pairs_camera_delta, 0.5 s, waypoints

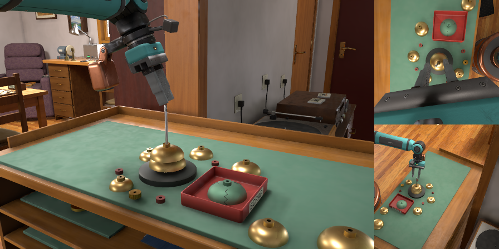R -49 -61 709, 39 91 17, -25 28 -93, 32. Camera 341, -1 -96 -28

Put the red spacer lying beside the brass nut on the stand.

position x=-4 y=+52 z=-74 rotation rx=-0.1 ry=-7.1 rz=-2.1
